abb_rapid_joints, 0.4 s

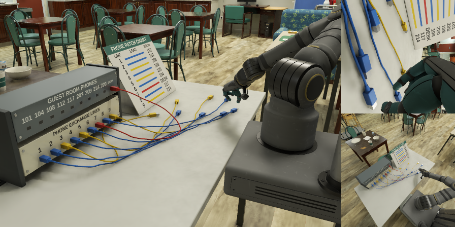R joints 125 57 67 129 37 -32 -132, 283 -387 881, -12 -53 -84, 97 -24 1, 13, tips 13 21 104, 13 58 105, 5 37 62. Torso joints 571. Base. Camera 48 768 1312, 37 -84 -39, -91 -40 0
MoveAbsJ [125.4,57.0,66.8,128.9,37.5,-31.6,-132.3], vmax, fine, tool0;
g_MoveTo 13.4;
Set_thumb [13.0,21.3,104.3];
Set_index [13.0,57.9,105.4];
Set_middle [5.5,36.8,62.1];
Set_torso [570.6];
Set_base [0.0,0.0,0.0];

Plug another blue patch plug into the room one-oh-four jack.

MoveAbsJ [122.2,65.8,61.4,123.9,30.0,-32.6,-133.4], vmax, fine, tool0;
g_MoveTo 13.0;
Set_thumb [13.7,21.6,104.9];
Set_index [12.8,57.9,105.9];
Set_middle [5.4,36.9,62.1];
